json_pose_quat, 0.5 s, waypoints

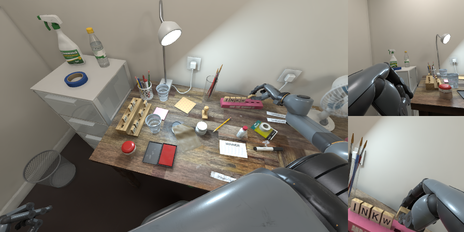R 483 -659 92, 52 24 -82, 83 -39 41, 7, tips 17 34 123, 24 57 125, 6 59 124, -14 43 56. L 296 317 135, 42 -64 -64, -84 -1 -54, 0, tips 24 -44 81, 23 -47 124, 6 -44 75, -13 -40 67. Base. Head -22 52. Camera 120 -29 638, 57 -23 -79, -38 -93 0
{"right": {"position": [0.483, -0.659, 0.092], "rotation": [0.056, 0.779, 0.551, 0.295], "gripper": 0.007, "thumb": [0.017, 0.034, 0.123], "index": [0.024, 0.057, 0.125], "middle": [0.006, 0.059, 0.124], "ring": [-0.014, 0.043, 0.056]}, "left": {"position": [0.296, 0.317, 0.135], "rotation": [0.040, 0.572, -0.704, 0.420], "gripper": 0.000, "thumb": [0.024, -0.044, 0.081], "index": [0.023, -0.047, 0.124], "middle": [0.006, -0.044, 0.075], "ring": [-0.013, -0.040, 0.067]}, "base": [0.000, 0.000, 0.000], "head": [-0.385, 0.906]}

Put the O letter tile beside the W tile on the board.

{"right": {"position": [0.483, -0.658, 0.084], "rotation": [0.058, 0.780, 0.550, 0.293], "gripper": 0.000, "thumb": [0.020, 0.047, 0.119], "index": [0.023, 0.049, 0.122], "middle": [0.006, 0.054, 0.122], "ring": [-0.013, 0.043, 0.056]}, "left": {"position": [0.295, 0.317, 0.135], "thumb": [0.024, -0.044, 0.080]}}
